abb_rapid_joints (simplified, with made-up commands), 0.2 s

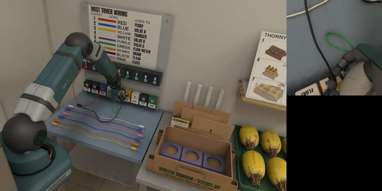R joints -11 53 84 14 -119, 734 95 79, 73 -39 -56, -17 68 -71, 3, tips 18 34 107, 20 57 108, 7 46 62. Torso joints 705. Camera -190 -500 779, 76 39 -52, 50 -86 9
MoveAbsJ [-11.1,52.6,84.0,14.1,-118.6], v10, fine, tool0;
g_MoveTo 2.9;
Set_thumb [18.0,33.6,107.0];
Set_index [19.5,57.2,108.3];
Set_middle [6.7,45.8,61.6];
Set_torso [704.9];

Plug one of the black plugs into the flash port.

MoveAbsJ [-11.1,52.6,84.0,14.1,-118.7], v10, fine, tool0;
g_MoveTo 0.0;
Set_thumb [18.7,43.5,102.1];
Set_index [20.5,48.2,103.1];
Set_middle [6.7,45.7,62.6];
